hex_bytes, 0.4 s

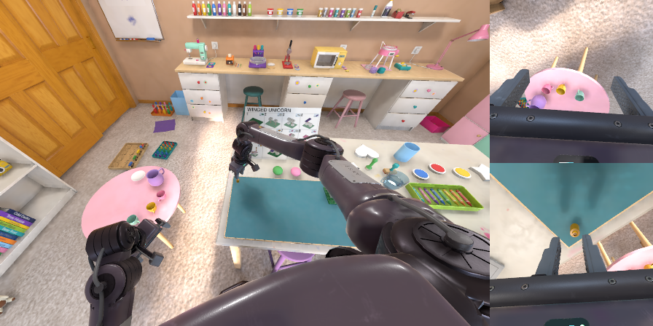R -28 660 512, -9 99 7, -62 0 -78, 28. L -301 575 165, -7 96 26, -54 18 -82, 110. Base. Head -22 48. Camera 732, 0 75 67, 100 0 0

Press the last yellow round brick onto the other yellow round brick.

7BD82882D800800800BDD800800800800800800000800800800800800
